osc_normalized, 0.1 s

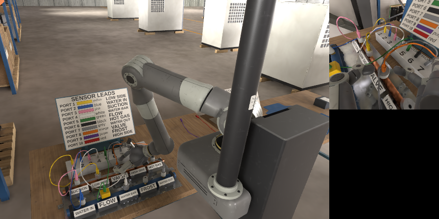R 553 241 102, 54 65 -54, 77 -64 0, 45, tips 0 -35 158, 30 124 158, 0 33 160, -30 124 158. Base. Camera -367 541 898, 76 -47 -45, -51 -86 3

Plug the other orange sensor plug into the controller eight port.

[-0.047, -0.053, 0.065, -0.013, 0.029, -0.002, 0.41, 0.000, 0.000, 0.000, 0.000, 0.000, 0.000, 0.000, 0.000, 0.000, 0.000, 0.000, 0.000, 0.000, 0.000, 0.000]
